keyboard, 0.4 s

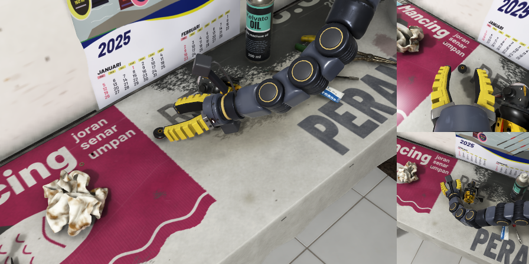R -64 511 526, -87 44 23, 25 0 97, 44. Camera 564, -4 72 69, 100 6 0

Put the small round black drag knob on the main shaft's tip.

> a3 f2 w1 x2
